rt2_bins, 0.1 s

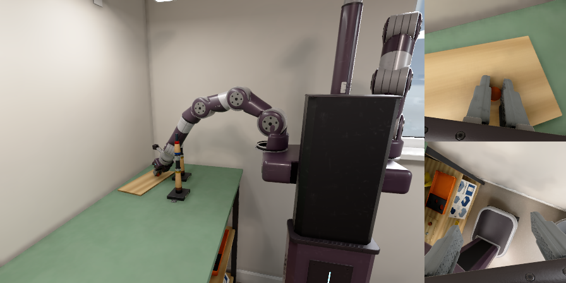R 286 -193 288, 24 36 -90, 51 -84 -20, 94. L 223 775 30, 37 56 -74, 83 -55 0, 17. Base. Camera -831 231 504, 94 21 -25, 22 -98 0

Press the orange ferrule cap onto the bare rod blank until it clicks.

0 128 128 128 128 128 128 0 128 128 139 128 128 128 233 128 128 128
